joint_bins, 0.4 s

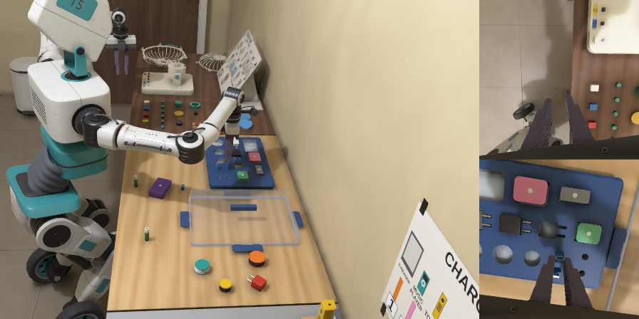R joints 90 50 -79 84 -91 102 61, 518 -318 82, 0 0 -100, -45 -89 0, 17. L joints 136 71 -118 103 -73 102 102, 400 400 162, 1 0 -100, 95 -31 0, 26. Torso joints 210. Base. Camera -403 -1572 1091, 52 66 -55, 82 -56 10

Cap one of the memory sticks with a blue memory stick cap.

127 126 128 124 127 127 126 16 128 128 128 128 128 128 128 51 128 128 128 128
